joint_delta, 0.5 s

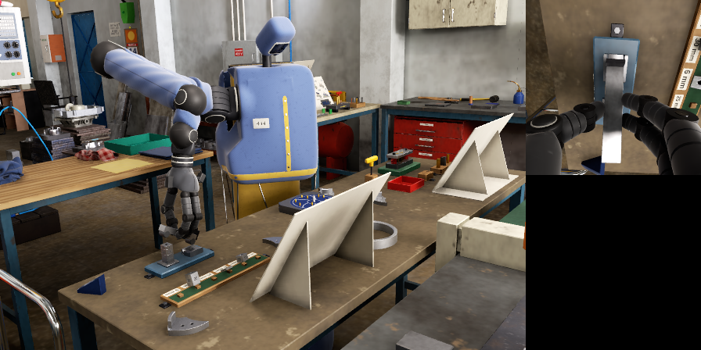R joints 121 40 -129 93 -73 13 99, 853 -391 961, 10 -13 -99, 78 63 0, 18, tips 0 -21 176, 15 19 178, -15 19 178. Torso joints 607. Base. Camera 2210 -332 1460, -96 13 -25, 14 99 -4

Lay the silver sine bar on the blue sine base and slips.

R497499502497498505504485t500519492i500486495m500485494 B500500500
